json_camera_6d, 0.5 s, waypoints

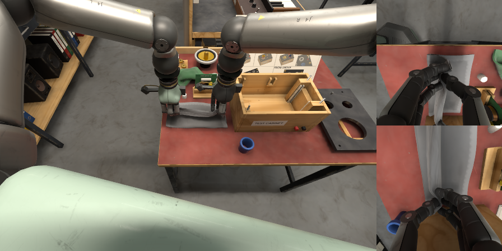R 122 -66 657, 0 52 85, 0 -85 52, 3, tips 0 -9 145, 23 1 146, 0 11 147, -23 2 146. L -63 -60 657, 0 53 85, 6 -85 53, 1, tips 0 12 144, 23 8 142, 0 -6 147, -23 4 145. Base. Camera 1404, 0 -53 -85
{"right": {"position": [0.122, -0.066, 0.657], "rotation": [-1.000, -0.003, 0.002, 0.003, -0.853, 0.523], "gripper": 0.003, "thumb": [0.000, -0.009, 0.145], "index": [0.023, 0.001, 0.146], "middle": [0.000, 0.011, 0.147], "ring": [-0.023, 0.002, 0.146]}, "left": {"position": [-0.063, -0.060, 0.657], "rotation": [-0.998, -0.057, 0.031, 0.065, -0.848, 0.526], "gripper": 0.001, "thumb": [0.000, 0.012, 0.144], "index": [0.023, 0.008, 0.142], "middle": [0.000, -0.006, 0.147], "ring": [-0.023, 0.004, 0.145]}, "base": [0.000, 0.000, 0.000]}

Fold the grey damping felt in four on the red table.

{"right": {"position": [0.121, -0.035, 0.630], "rotation": [-1.000, 0.001, -0.006, -0.004, -0.850, 0.527], "gripper": 0.000, "thumb": [0.000, 0.011, 0.134], "index": [0.023, -0.008, 0.141], "middle": [0.000, -0.004, 0.141], "ring": [-0.023, -0.007, 0.142]}, "left": {"position": [-0.065, -0.027, 0.628], "rotation": [-0.998, -0.057, 0.029, 0.064, -0.847, 0.528], "gripper": 0.000, "thumb": [0.000, -0.005, 0.135], "index": [0.023, 0.008, 0.142], "middle": [0.000, 0.008, 0.141], "ring": [-0.023, 0.010, 0.141]}, "base": [0.000, 0.000, -0.001]}
